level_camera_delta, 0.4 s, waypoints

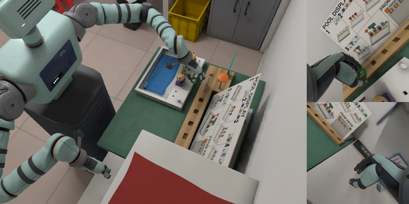R -248 905 244, 0 100 0, 90 0 -44, 24, tips 12 21 104, 18 58 105, 4 58 105. L 127 944 669, 0 100 0, -90 0 43, 29, tips 12 -17 105, 18 -59 105, 4 -59 105. Base. Camera 1056, -6 86 51, 100 6 0

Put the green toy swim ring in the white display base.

R500500500500500500501t501499500i500500500m500500501 L437516442500502501485t500488498i500506498m500505498 B500500500
